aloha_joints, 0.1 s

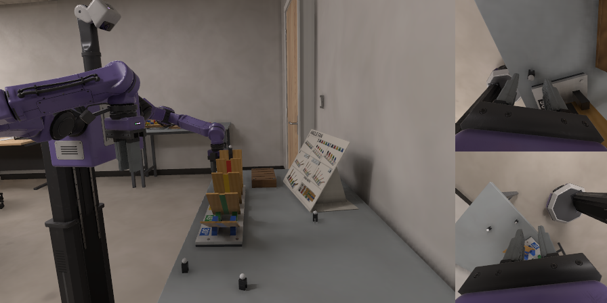R joints 155 87 41 128 59 126 106, 372 -340 300, 0 0 -100, -94 33 0, 30. L joints 140 101 22 116 46 92 66, 373 440 67, 0 0 -100, 95 -32 0, 50. Torso joints 818. Base. Camera 806 -1020 472, -25 95 -19, 97 24 -5
[2.436, 1.770, 0.380, 2.017, 0.810, 1.598, 1.149, 0.53, 2.711, 1.513, 0.722, 2.236, 1.022, 2.196, 1.854, 0.32, 0.818, 0.000, 0.000, 0.000]

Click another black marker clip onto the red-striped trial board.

[2.436, 1.770, 0.380, 2.017, 0.810, 1.597, 1.148, 0.53, 2.710, 1.511, 0.722, 2.235, 1.024, 2.194, 1.855, 0.32, 0.818, 0.000, 0.000, 0.000]
